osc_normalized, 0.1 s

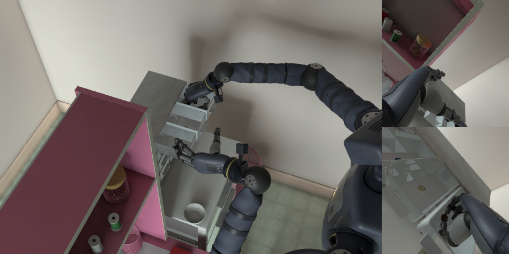R 679 -308 226, 0 0 -100, 94 33 0, 10, tips 18 29 106, 18 63 107, 6 45 64, -10 42 57, -22 41 52. L 537 20 558, 57 -80 -21, -79 -60 11, 96, tips 15 12 123, 21 -106 124, 4 -106 125, -13 -107 122, -28 -104 102. Camera 251 729 1663, 23 -54 -81, -93 -37 -2

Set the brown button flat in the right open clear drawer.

[0.000, 0.000, 0.000, 0.000, 0.000, 0.000, 0.71, 0.000, 0.000, 0.000, 0.000, 0.000, 0.000, 0.000, 0.000, 0.000, 0.000, 0.000, 0.000, 0.000, 0.000, 0.000, 0.000, 0.000, 0.000, 0.000, 0.000, 0.000, -1.00, 0.000, 0.000, 0.000, 0.000, 0.000, 0.000, 0.000, 0.000, 0.000, 0.000, 0.000, 0.000, 0.000, 0.000, 0.000]
